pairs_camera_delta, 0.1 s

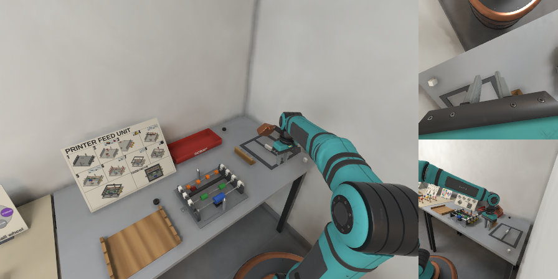R 358 106 999, 2 82 57, -91 26 -33, 31. Camera 793, -1 -79 -61

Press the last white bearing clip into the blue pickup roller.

position x=+62 y=-7 z=+22 rotation rx=+2.1 ry=+0.5 rz=+0.9
